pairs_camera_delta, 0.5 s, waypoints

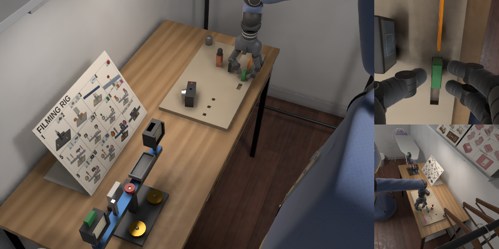R 240 -222 1701, 0 68 74, 91 30 -28, 26, tips 0 -25 176, 15 24 178, -15 24 178. Base. Camera 1156, 0 -68 -73

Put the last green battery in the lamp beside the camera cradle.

position x=+0 y=+0 z=+0 rotation rx=+0.0 ry=-0.1 rz=+0.1 grip=-15 thumb thumb_x=+0 thumb_y=+7 thumb_z=+1 index index_x=+0 index_y=-8 index_z=+0 middle middle_x=+0 middle_y=-10 middle_z=+0 | base forward=+0 left=+0 turn_left=+0.0
